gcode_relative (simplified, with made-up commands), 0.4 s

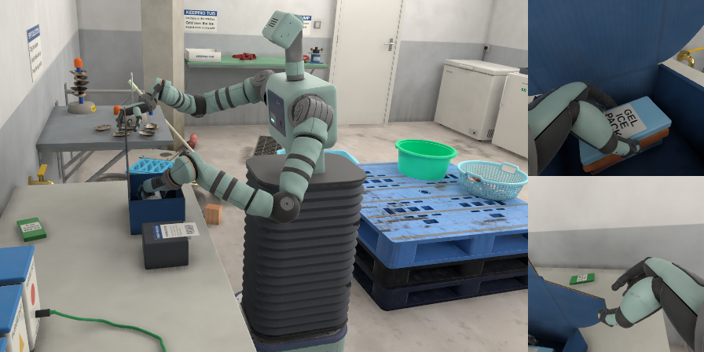R 611 -22 230, 13 76 -64, 99 -17 0, 21, tips 12 16 104, 13 63 105, 6 37 62. L 552 185 72, 3 -62 -79, -100 -4 0, 39, tips 14 -5 105, 13 -74 105, 5 -38 53. Base. Camera 622 1556 668, -28 -89 -36, -96 28 6

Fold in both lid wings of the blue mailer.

T1 G91 G1 X0.0 Y0.0 Z0.0 A0.0 B0.0 C0.0 S21.0
T2 G91 G1 X0.1 Y0.1 Z25.2 A0.0 B0.0 C0.0 S51.1
T2 M100 (thumb) -0.6 8.1 0.0
T2 M100 (index) 0.0 -7.7 0.0
T2 M100 (middle) 0.0 1.2 6.2
